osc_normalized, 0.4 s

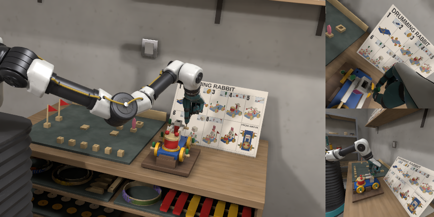R 496 -619 172, -12 -2 -99, 99 -2 -12, 2, tips 15 33 124, 16 57 126, 6 44 72, -10 41 64, -21 39 58. Base. Camera -913 -890 690, 92 25 -32, 29 -95 9

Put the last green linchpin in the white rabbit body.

[-0.002, -0.003, -0.047, -0.009, -0.007, 0.014, 1.00, 0.000, 0.000, 0.000, 0.000, 0.000, 0.000, 0.000, 0.000, 0.000, 0.000, 0.000, 0.000, 0.000, 0.000, 0.000, 0.000, 0.000, 0.000]
